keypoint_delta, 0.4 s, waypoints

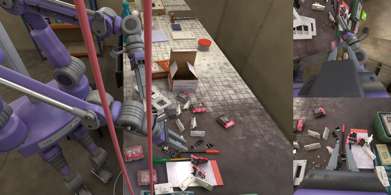R 128 566 322, 72 69 0, 0 0 -100, 19. L -10 430 437, 17 64 -75, 26 -76 -59, 34. Camera 615, 0 71 70, 100 0 0

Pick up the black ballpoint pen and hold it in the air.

R510518498 L500500500
